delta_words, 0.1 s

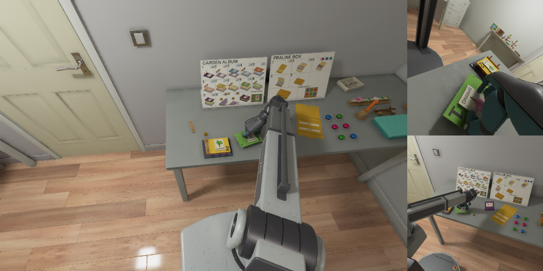R 262 837 577, 0 100 0, -94 0 -35, 20, tips 16 20 106, 17 77 105, 7 33 70, -8 28 64, -17 31 57. Base. Camera 864, 0 82 57, 100 0 0

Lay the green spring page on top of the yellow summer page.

R left 7 up 4 near 1 tipaway 0 close 15t501508498i501491498m500500500r500500499l501500501 B500500500
